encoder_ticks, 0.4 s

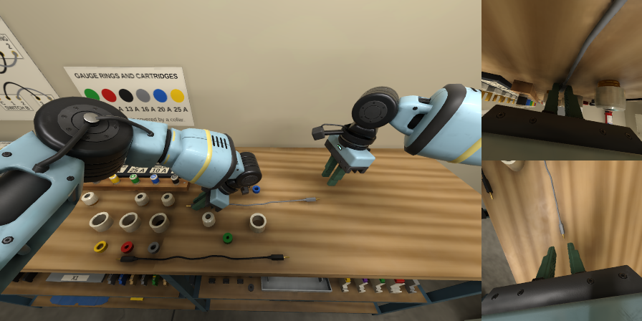R joints 125 50 -96 101 100 -87 -44, 512 -253 116, -1 9 -100, 100 7 0, 23. L joints 126 -1 -128 80 99 -101 -13, 490 138 16, -5 73 -68, -100 -7 1, 12. Torso joints 412. Base. Head 0 42. Camera 194 0 465, 74 0 -67, 0 -100 0
3474,2618,956,3196,3182,1062,1549,23,3482,2035,593,2957,3175,895,1902,12,412,0,0,2048,2049,2525

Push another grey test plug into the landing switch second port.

3480,2600,948,3196,3168,1048,1568,23,3506,2060,615,2988,3180,904,1906,0,412,0,0,2048,2048,2525
